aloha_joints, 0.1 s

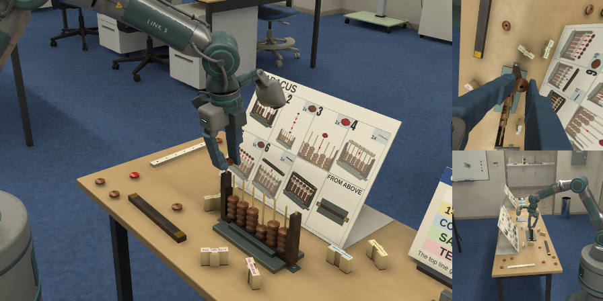R joints 23 27 92 7 53 53, 590 -216 158, 15 4 -99, 97 17 15, 23. Torso joints 47. Base. Camera 54 -1127 709, 44 78 -45, 87 -49 1
[0.407, 0.475, 1.612, 0.116, 0.930, 0.922, 0.26, 0.047, 0.000, 0.000, 0.000]

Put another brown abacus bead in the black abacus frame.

[0.486, 0.538, 1.490, 0.117, 0.993, 0.851, 0.14, 0.046, 0.000, 0.000, 0.000]
